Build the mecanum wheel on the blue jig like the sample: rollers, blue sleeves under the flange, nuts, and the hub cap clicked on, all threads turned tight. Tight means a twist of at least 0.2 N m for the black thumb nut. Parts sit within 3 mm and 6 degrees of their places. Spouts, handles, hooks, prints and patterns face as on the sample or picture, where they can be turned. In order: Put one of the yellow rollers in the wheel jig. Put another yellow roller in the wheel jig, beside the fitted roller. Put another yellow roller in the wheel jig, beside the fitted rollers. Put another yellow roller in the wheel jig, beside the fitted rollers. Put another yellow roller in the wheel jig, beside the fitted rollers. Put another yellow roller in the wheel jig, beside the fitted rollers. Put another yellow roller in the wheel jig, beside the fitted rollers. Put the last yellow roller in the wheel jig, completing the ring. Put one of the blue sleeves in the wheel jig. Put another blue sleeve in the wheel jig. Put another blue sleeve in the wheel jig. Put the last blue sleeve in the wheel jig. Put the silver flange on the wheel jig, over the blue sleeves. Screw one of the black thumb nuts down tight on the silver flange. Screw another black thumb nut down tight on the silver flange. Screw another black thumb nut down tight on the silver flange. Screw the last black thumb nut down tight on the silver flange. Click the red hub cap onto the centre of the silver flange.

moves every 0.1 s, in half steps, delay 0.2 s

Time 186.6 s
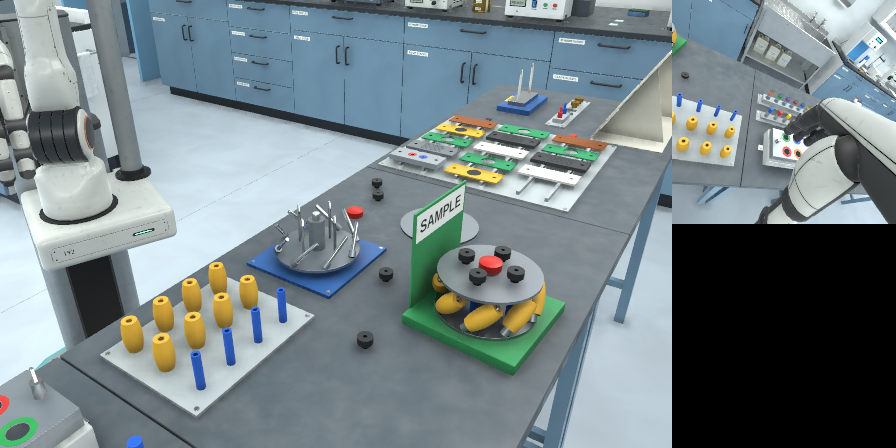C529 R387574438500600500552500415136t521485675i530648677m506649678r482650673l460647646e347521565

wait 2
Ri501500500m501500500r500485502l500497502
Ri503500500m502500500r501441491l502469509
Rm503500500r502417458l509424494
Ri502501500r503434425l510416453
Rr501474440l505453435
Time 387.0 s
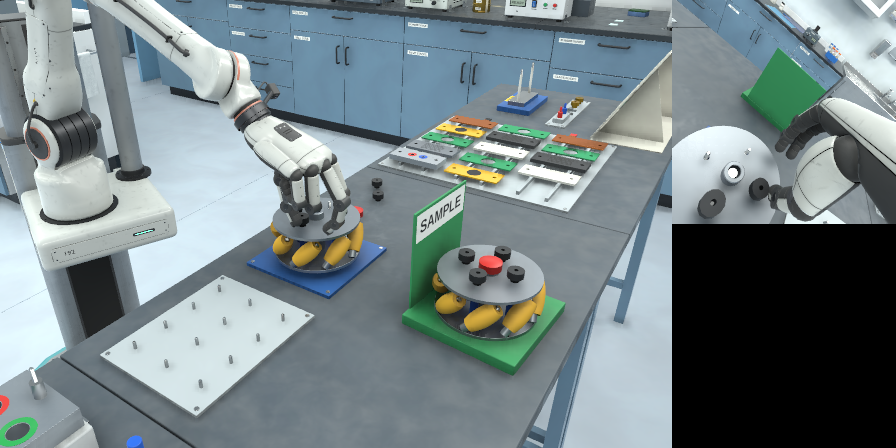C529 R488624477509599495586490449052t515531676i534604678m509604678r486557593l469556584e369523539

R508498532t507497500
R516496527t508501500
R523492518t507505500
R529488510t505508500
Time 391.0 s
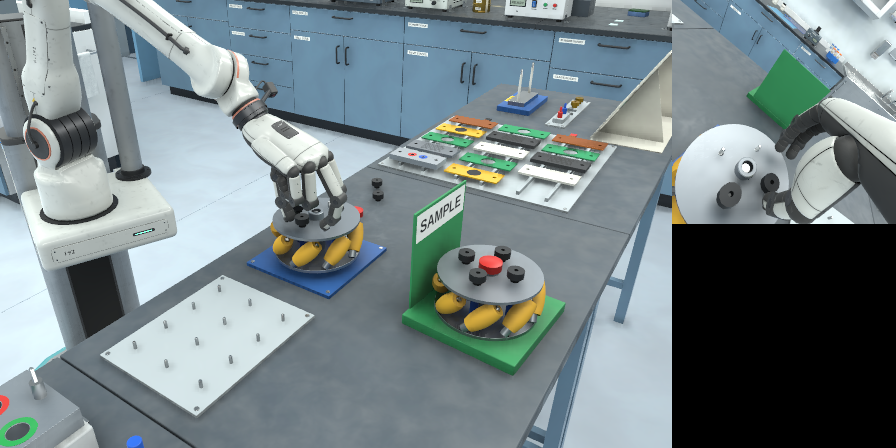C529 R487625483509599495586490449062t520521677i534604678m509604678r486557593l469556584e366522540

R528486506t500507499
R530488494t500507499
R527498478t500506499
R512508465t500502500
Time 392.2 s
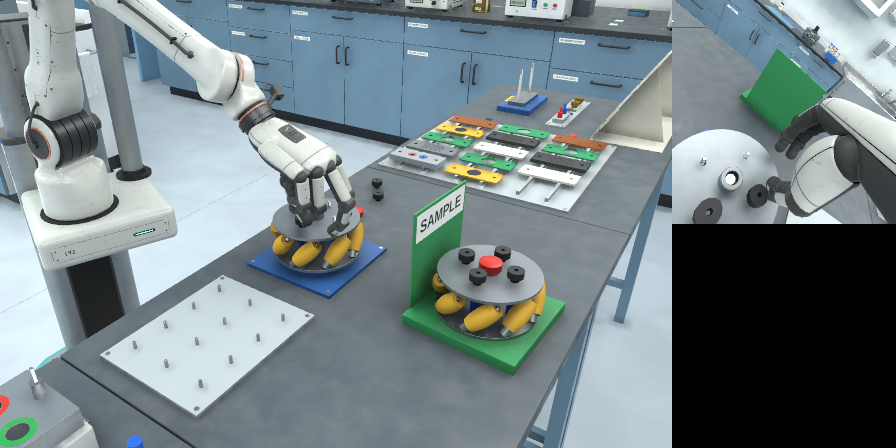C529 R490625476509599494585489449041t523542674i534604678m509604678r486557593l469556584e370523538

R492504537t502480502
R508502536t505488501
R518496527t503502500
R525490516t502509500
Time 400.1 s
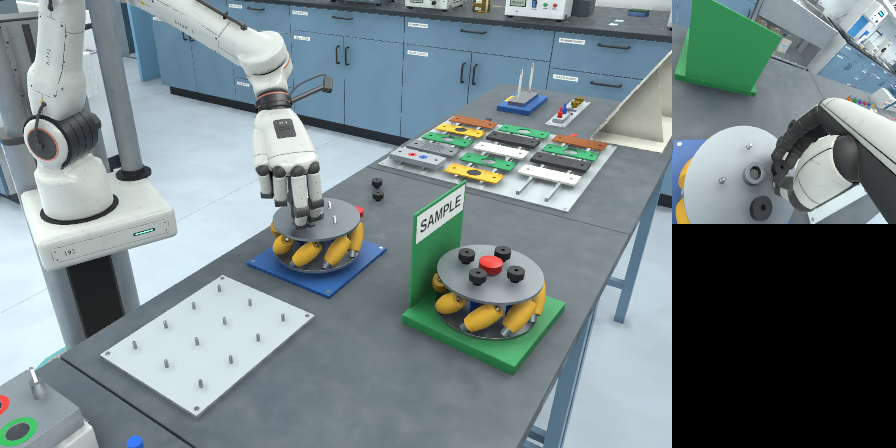C529 R483627486501600500524500403015t516548675i534584676m508585676r486561579l469559572e376524542

R496498496500528500500
R496498496500520500500t517525491m500489495
hold
hold
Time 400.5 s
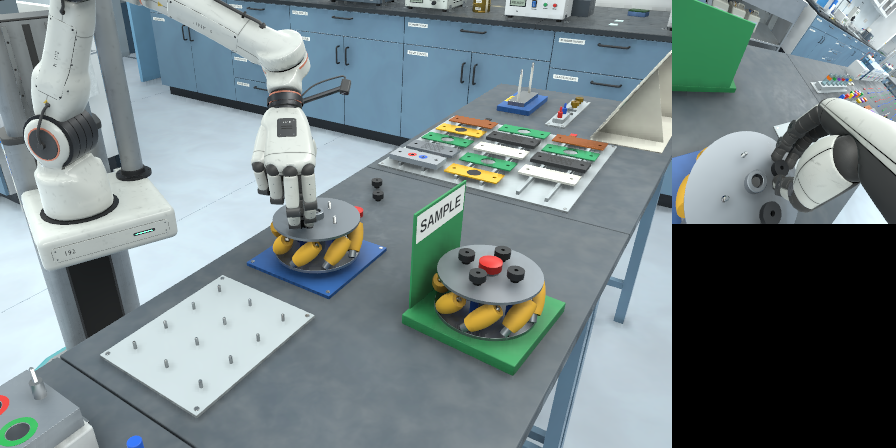C529 R483627486501600500502500400015t515548675i534584677m508585676r486561579l469559572e382526541

Rt517526490i497488495m500492496
hold
Rt512519494i498491497m500495498
R502496496t503505499i500497500m500498500
R502494496t500499500i501500500m500501500
Rt500499500i500501500m500501500
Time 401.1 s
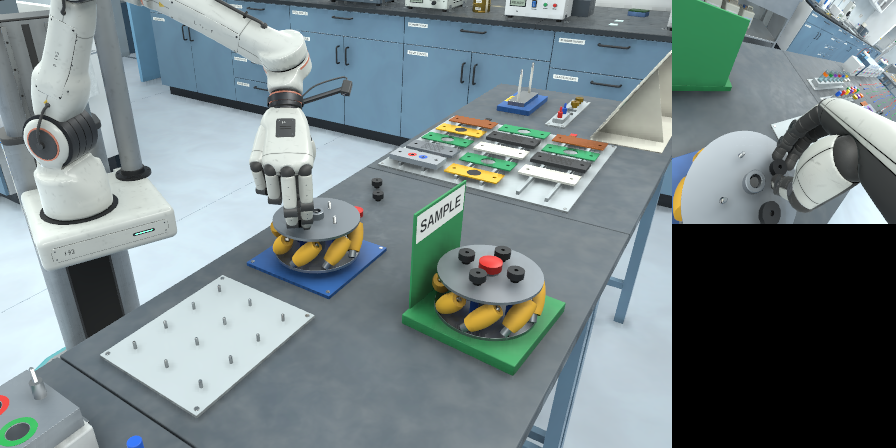C529 R482627485500600500500500400016t517547675i533586677m508583675r486561579l469559572e383527541

R500496500498502500500t501499500i500503500m500502500
R500496500t502499500i500503500m500503500
Rt502498500m500503500
hold
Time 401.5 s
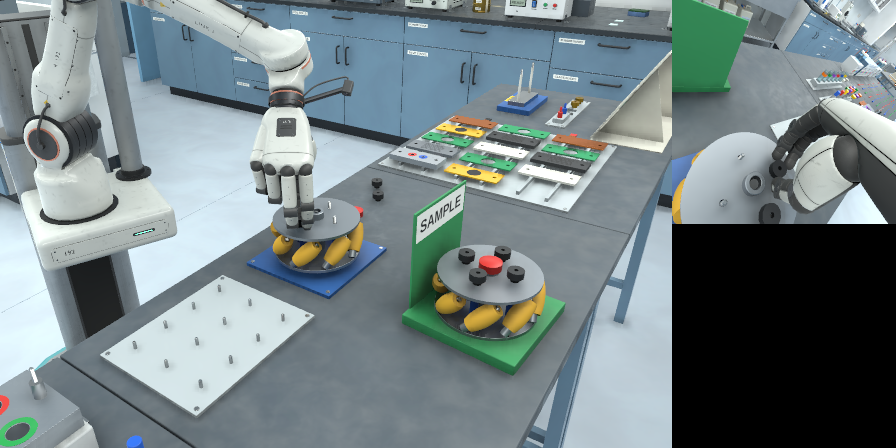C529 R483627485500600500499500400021t516544675i534588677m508585676r486561579l469559572e383527541

hold
R498498500500462500500
R498498500500424500500
R496496500502418498500
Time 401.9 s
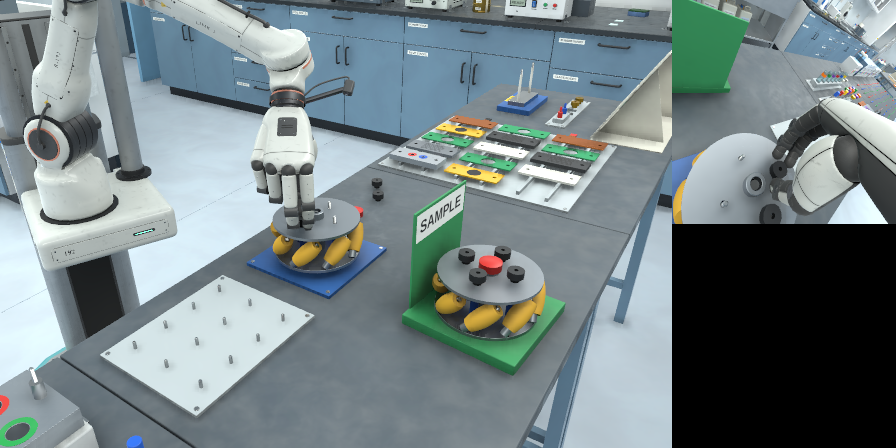C529 R483627485500600500503500400025t517542675i534589677m509587676r486561579l469559572e383527541

R498498502502424498500
R498496502500434498500t502499501i500502501m500503501r500499502l500500504
R498496500500448496500t503499501m500504502r500497509l500499505
R498496498502458496500t503499501i500502501m500504502r500498506l501497508
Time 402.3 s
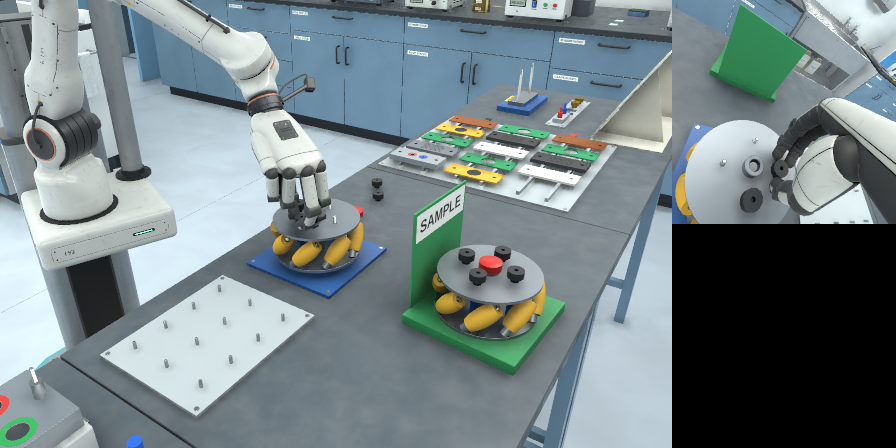C529 R483627485498600500558501419025t518542675i534589677m509587676r486561579l469559573e371523542

R498496498502462498500m500503501l501498505
R496496500500464498500i500501500r500498505
R496498500500462498500r500497505l500500502
R498498498502462498500r500498504l500500502
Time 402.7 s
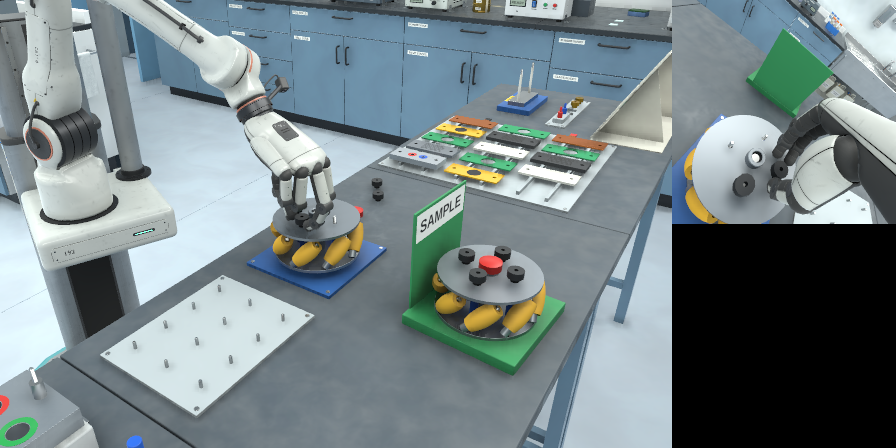C529 R483627485499600500581501441030t521541677i534592678m509592678r486558587l469557580e367522541

R498498498502464498500r500500503l500500502
R498498500502464498500r500501502l501500502
R498498500500464498500l501499501
R498496500502474498500r500501501l501499501
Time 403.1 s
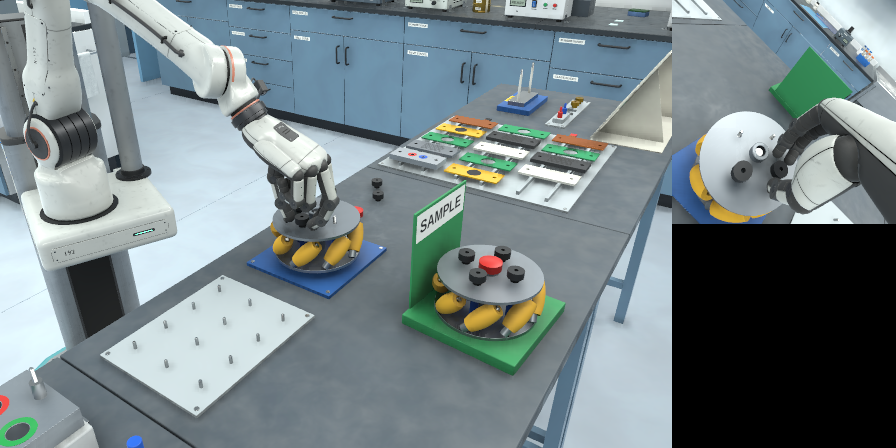C529 R483627485499600500594501466030t521541677i534592678m509593678r486556593l469557583e367522539

R498496500502488500500
R498498500
hold
Rt501501500i500499500
